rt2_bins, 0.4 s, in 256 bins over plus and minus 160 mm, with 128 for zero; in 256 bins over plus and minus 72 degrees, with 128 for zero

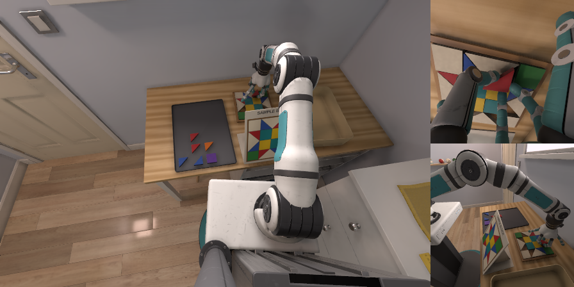R 753 -29 46, -1 1 -100, -56 -83 0, 26, tips 0 -21 147, 107 -35 134, 12 17 147, -13 18 146, -106 -34 135. Base. Camera 8 189 818, 46 2 -89, 4 -100 0

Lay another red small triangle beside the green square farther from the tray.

0 132 120 124 127 128 124 219 128 128 128 128 128 128 128 129 128 128 128 128 128 127 128 128 128 128
